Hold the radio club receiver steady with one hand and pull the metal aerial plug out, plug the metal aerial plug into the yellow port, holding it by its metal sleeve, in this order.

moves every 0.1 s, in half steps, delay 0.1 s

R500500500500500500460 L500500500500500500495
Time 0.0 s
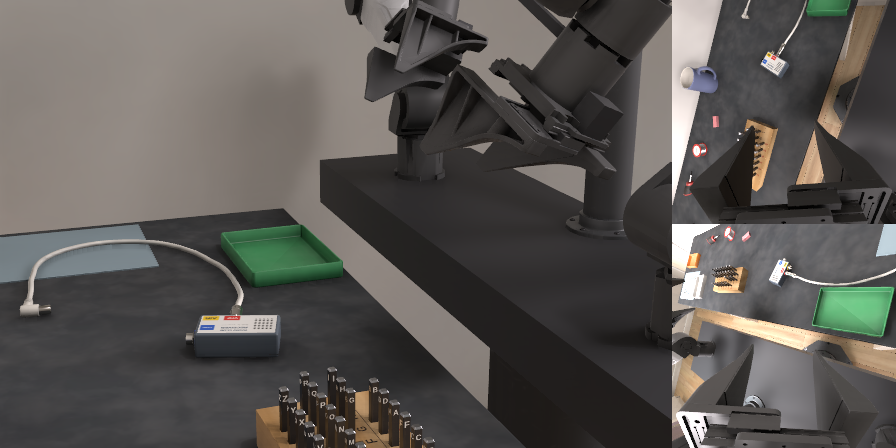C517 R513554552477578442455544578075 L529554468450584520572528563075

R492504487500508493460 L491504503493508503500
R476512467499518480463 L477512509482522505500
R460518445497528467500 L464520515470536509500
R449520428494536458500 L456530519462548511500
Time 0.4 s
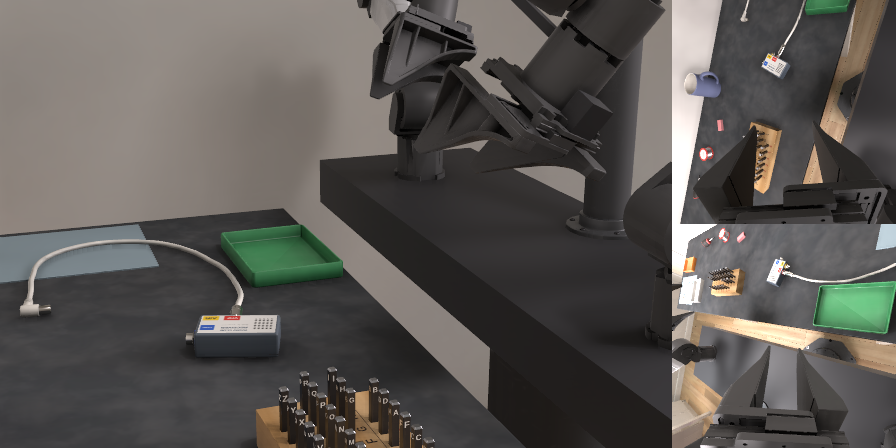C517 R510556548479581445467547582034 L526555469449584518577535553070

R441524418493540452500 L452536522457554515500
R435530412492546447500 L447540523451560516500
R431536412493552441500 L443544525447564518500
R428544412496556437500 L440550526444566516500
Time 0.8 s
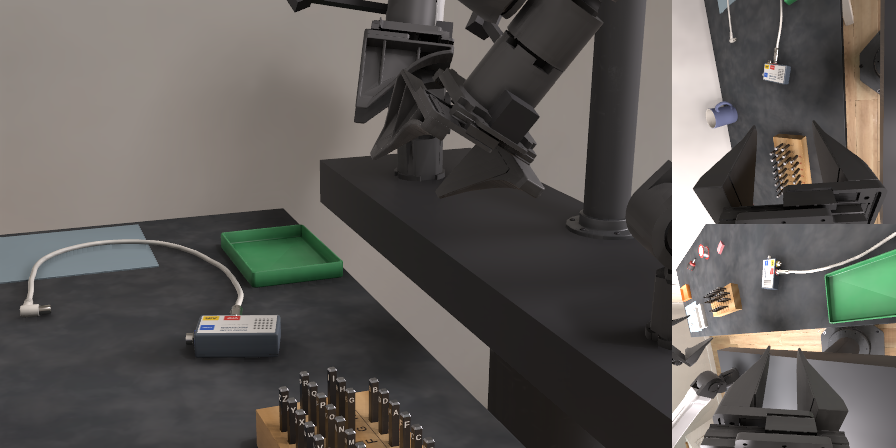C517 R500560535489584447506553584034 L517560473446583512584553512070

R429548415497560436500 L442556527442568515500
R432548415498562434500 L444558528439570517500
R436548415496564433500 L446556527439570520500
R437546413496566433500 L448558525437570519500
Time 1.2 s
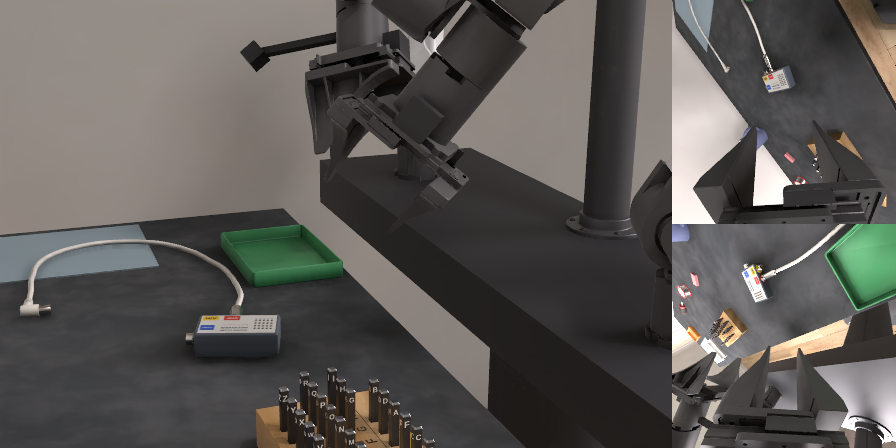C517 R489568521503586449556541573034 L507569477442581506573556459070

R441546418496566433500 L451558523439568517500
R445548423496564433500 L454560520439566517500
R448550430497562436500 L459558516441562517500
R446550436497558438500 L461554515443558518500
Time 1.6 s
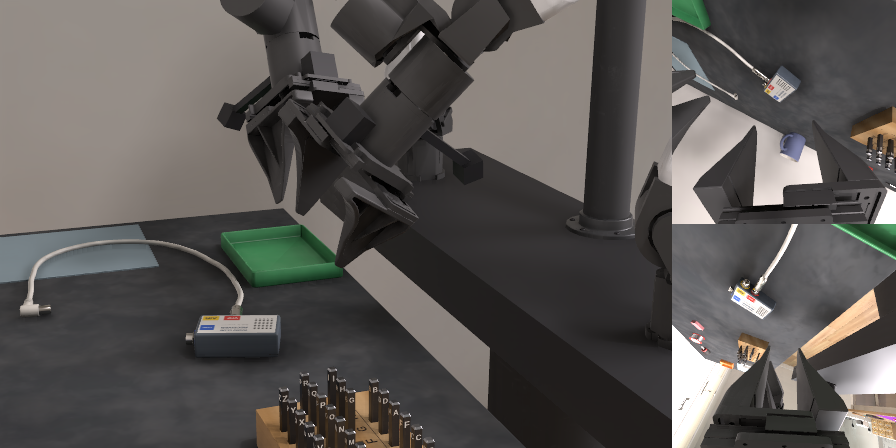C517 R482576509518583446590509543034 L498578481435576502543539419070

R449548443497556443500 L465550513446554517500
R451544447496552447500 L471546512448550514500
R461540458497546453500 L477542509454544513500
R469538468498540456500 L480538509458538513500
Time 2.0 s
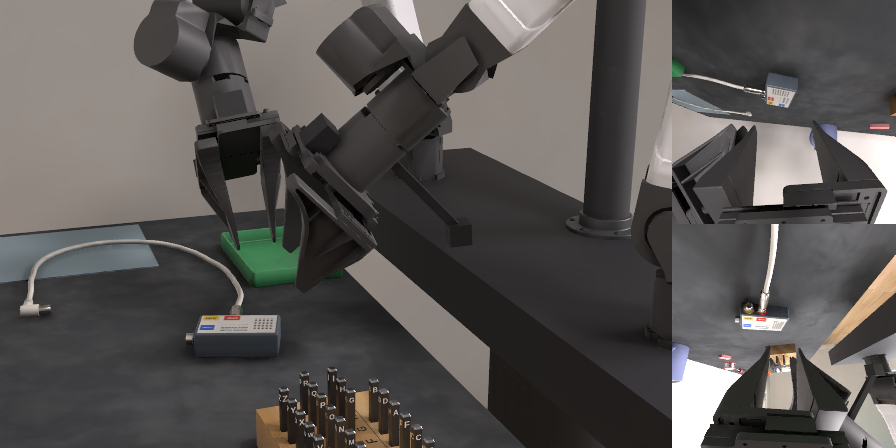C517 R475584500526575440596476513034 L493586482428570499514513402070

R476528477497530467500 L488530511470530509500
R484516487498518482500 L493518507482518505500
R489506495
hold
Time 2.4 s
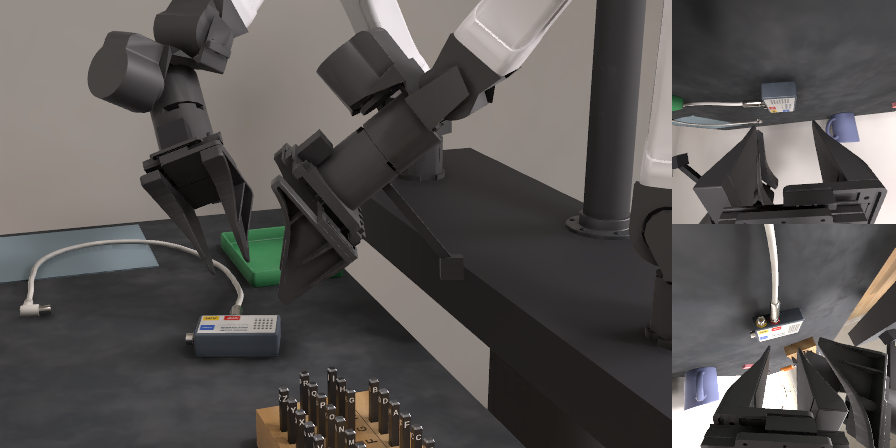C517 R474587497529572436593463501034 L491589484426567500500501400070

R487502501498504499492 L501504498498500499496
R490514505501502498500 L494518501
R495532511504500498500 L482536505498502496500
R501546513505498496500 L472554506499504494500
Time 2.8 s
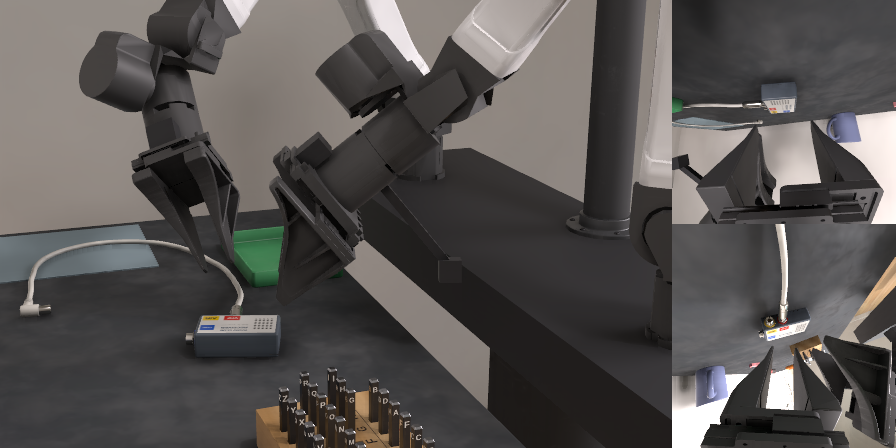C517 R472589498528572437593463500026 L490592483426567500500500400066

R508550510507500497500 L465560506499504494500
R511546505 L465554503
R508538505 L470542502498502499500
R506526502 L478528500
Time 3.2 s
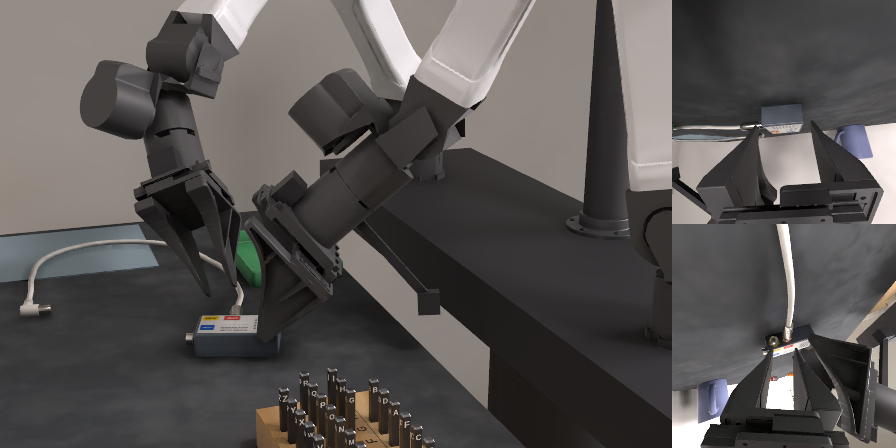C517 R473596499529573438592462499026 L485601484428570501499499400066

hold
hold
hold
R507512500 L496500502502500501460
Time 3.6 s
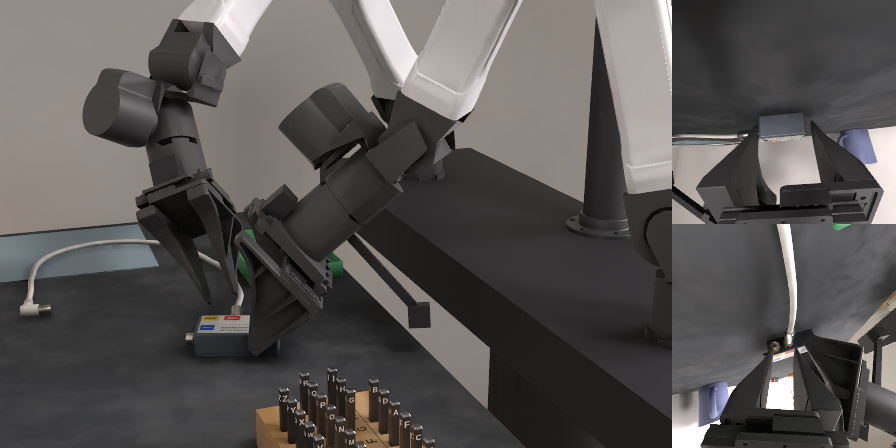C517 R473597499529573438593462499026 L484603484428570501498499400066

R514520500 L495500504500500500460
R520528499 L497500505500500500460
R519532500501498498500 L498500503500500500490
R516528501 L499500502500500500490
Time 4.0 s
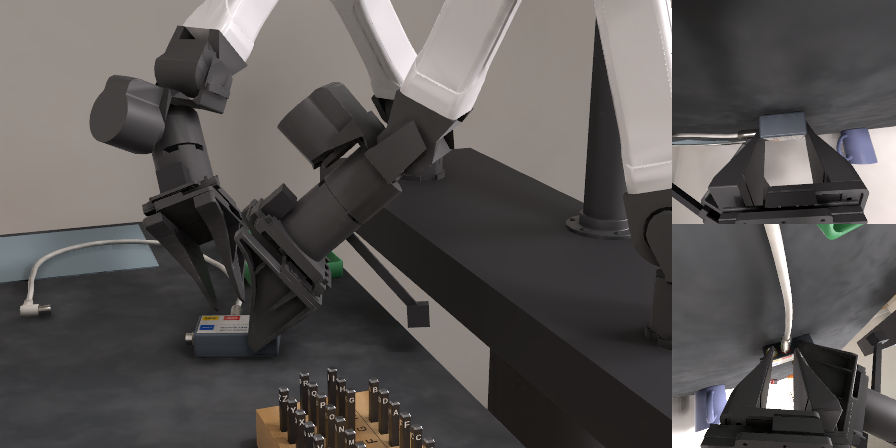C517 R476600499530573438592462499026 L484603485428570501498499400050

R511522502500498500500 L499500502500500500490
R509516501
R506514502
hold
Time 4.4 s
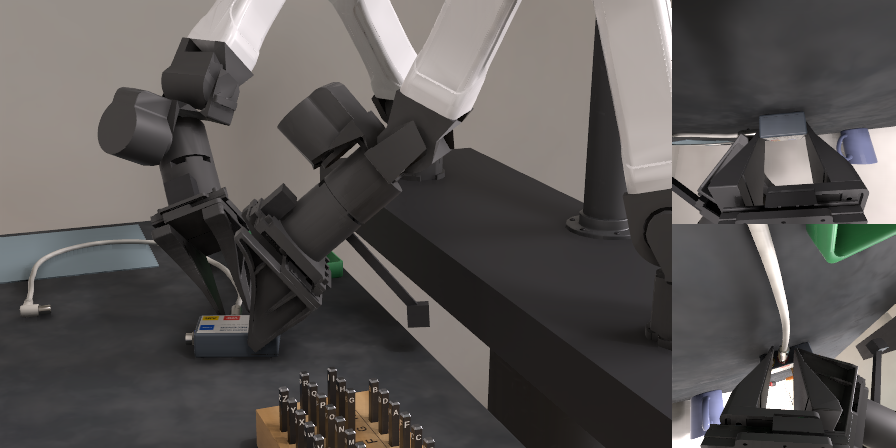C517 R477602499530573438593462500026 L484603485428570501498499400050

hold
R504506501
R504506501503500499474 L502504501499500497500
R503506502 L523522494496500488500
R501506506 L546540487493500478500
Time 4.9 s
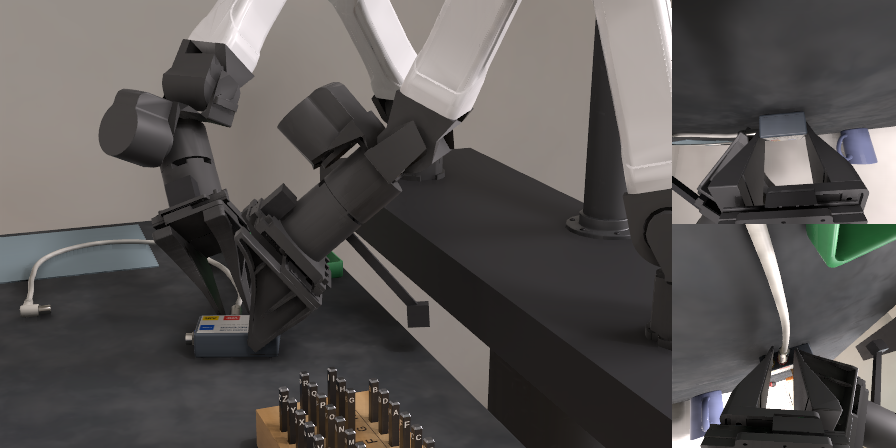C517 R477602499529573438593462500015 L484603485429570501498499400050

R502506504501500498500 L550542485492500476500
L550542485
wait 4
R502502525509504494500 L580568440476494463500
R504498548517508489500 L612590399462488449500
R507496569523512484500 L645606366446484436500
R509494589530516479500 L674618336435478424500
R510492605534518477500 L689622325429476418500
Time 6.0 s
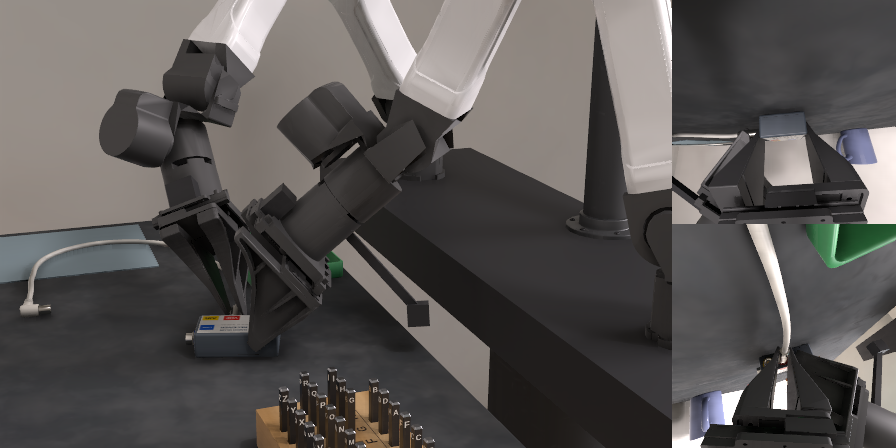C517 R477603500529574439593462499011 L484603483429571498499497400050

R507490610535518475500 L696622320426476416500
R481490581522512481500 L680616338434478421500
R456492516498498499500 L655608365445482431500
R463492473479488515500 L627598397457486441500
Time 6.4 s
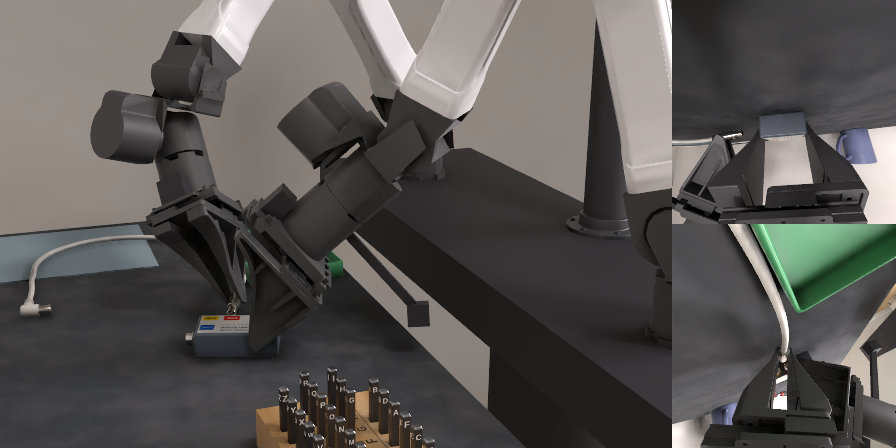C517 R474602512532577445588455488011 L484603483429571498500496400050

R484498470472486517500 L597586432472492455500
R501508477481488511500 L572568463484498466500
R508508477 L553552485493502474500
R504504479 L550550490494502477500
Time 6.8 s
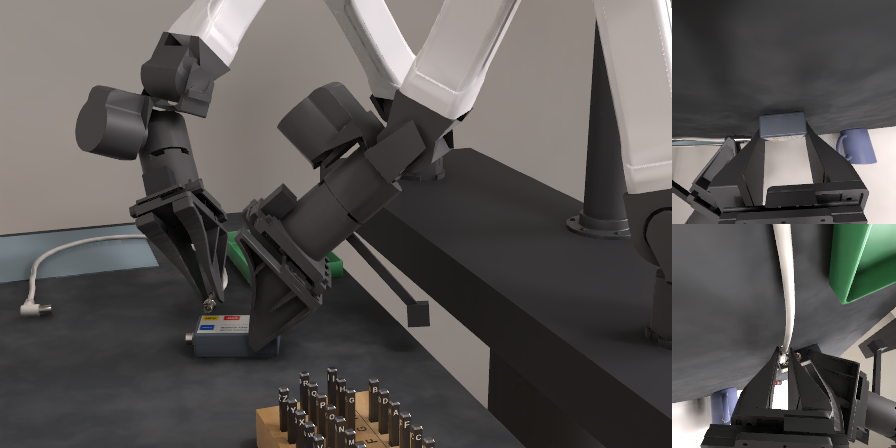C517 R470602506529572437592462500012 L484603484429570500499498400050

R504504483 L551550488494502477500
R502504487
R499502487 L549550484
R500500488
